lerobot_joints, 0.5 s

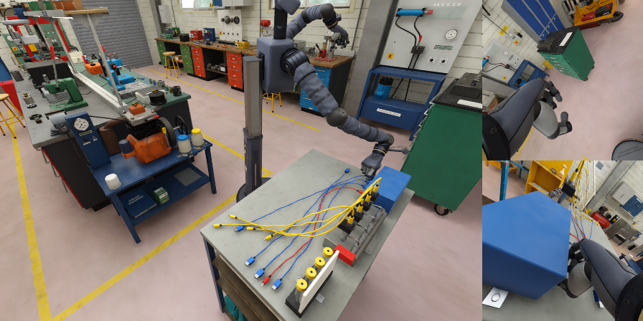R joints 29 43 -36 47 23 -104 148, 367 -601 26, -14 -22 -97, -87 -44 22, 0, tips 17 38 105, 18 64 108, 6 30 86, -10 42 56, -22 42 51. L joints 122 17 -81 113 88 -99 96, 409 -18 546, 0 0 -100, -100 0 0, 13, tips 17 -27 106, 17 -67 107, 6 -43 74, -10 -40 66, -21 -39 60. Torso joints 896. Base. Camera -420 -1332 807, 13 80 -59, 98 -19 -4
{"right_j1.pos": 29.1, "right_j2.pos": 42.5, "right_j3.pos": -36.1, "right_j4.pos": 46.6, "right_j5.pos": 23.2, "right_j6.pos": -104.0, "right_j7.pos": 148.4, "right_grip.pos": 0, "right_thumb_x.pos": 16.9, "right_thumb_y.pos": 37.7, "right_thumb_z.pos": 105.5, "right_index_x.pos": 17.6, "right_index_y.pos": 64.1, "right_index_z.pos": 107.6, "right_middle_x.pos": 5.9, "right_middle_y.pos": 30.4, "right_middle_z.pos": 85.5, "right_ring_x.pos": -9.7, "right_ring_y.pos": 42.2, "right_ring_z.pos": 56.1, "right_little_x.pos": -21.9, "right_little_y.pos": 41.5, "right_little_z.pos": 51.1, "left_j1.pos": 121.9, "left_j2.pos": 16.7, "left_j3.pos": -81.1, "left_j4.pos": 112.6, "left_j5.pos": 88.4, "left_j6.pos": -98.8, "left_j7.pos": 95.5, "left_grip.pos": 14, "left_thumb_x.pos": 17.4, "left_thumb_y.pos": -27.0, "left_thumb_z.pos": 106.3, "left_index_x.pos": 17.4, "left_index_y.pos": -66.9, "left_index_z.pos": 107.3, "left_middle_x.pos": 6.1, "left_middle_y.pos": -43.3, "left_middle_z.pos": 74.4, "left_ring_x.pos": -9.9, "left_ring_y.pos": -40.1, "left_ring_z.pos": 66.2, "left_little_x.pos": -20.9, "left_little_y.pos": -39.0, "left_little_z.pos": 59.9, "t1.pos": 895.8, "forward.pos": 0.0, "left.pos": 0.0, "turn_left.pos": 0.0}

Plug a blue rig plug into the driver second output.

{"right_j1.pos": 32.8, "right_j2.pos": 41.1, "right_j3.pos": -37.0, "right_j4.pos": 39.8, "right_j5.pos": 21.7, "right_j6.pos": -100.7, "right_j7.pos": 145.7, "right_grip.pos": 0, "right_thumb_x.pos": 22.4, "right_thumb_y.pos": 64.4, "right_thumb_z.pos": 83.7, "right_index_x.pos": 24.4, "right_index_y.pos": 35.0, "right_index_z.pos": 84.8, "right_middle_x.pos": 4.9, "right_middle_y.pos": 35.1, "right_middle_z.pos": 91.1, "right_ring_x.pos": -9.8, "right_ring_y.pos": 42.4, "right_ring_z.pos": 55.9, "right_little_x.pos": -21.3, "right_little_y.pos": 40.9, "right_little_z.pos": 51.6, "left_j1.pos": 121.9, "left_j2.pos": 16.7, "left_j3.pos": -81.1, "left_j4.pos": 112.6, "left_j5.pos": 88.3, "left_j6.pos": -98.8, "left_j7.pos": 95.6, "left_grip.pos": 14, "left_thumb_x.pos": 17.4, "left_thumb_y.pos": -26.8, "left_thumb_z.pos": 106.4, "left_index_x.pos": 17.3, "left_index_y.pos": -67.0, "left_index_z.pos": 107.3, "left_middle_x.pos": 6.0, "left_middle_y.pos": -43.4, "left_middle_z.pos": 74.5, "left_ring_x.pos": -10.0, "left_ring_y.pos": -40.1, "left_ring_z.pos": 66.2, "left_little_x.pos": -21.4, "left_little_y.pos": -39.0, "left_little_z.pos": 60.3, "t1.pos": 895.9, "forward.pos": 0.0, "left.pos": 0.0, "turn_left.pos": 0.0}
